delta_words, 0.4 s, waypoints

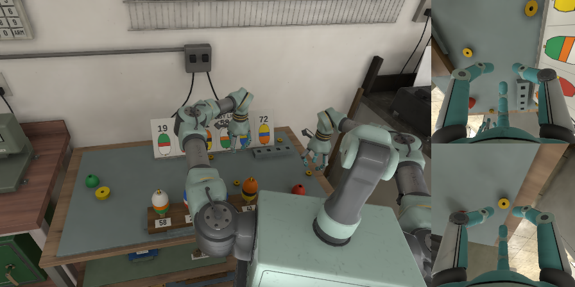R 454 805 858, 0 100 0, 100 0 2, 37, tips 0 -27 146, 23 14 146, -23 13 146. L 116 755 902, 0 100 -1, -57 0 82, 38, tips 0 27 147, 24 -13 147, -23 -13 146. Base. Camera 890, 2 63 77, 100 -3 0

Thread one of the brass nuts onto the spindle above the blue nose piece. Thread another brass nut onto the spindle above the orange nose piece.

R left 3 down 3 away 5 tipaway 0 close 1t500500500i500500500m500500500 L left 92 down 46 away 44 ccw 27 open 1i500500500m500500500 B500500500
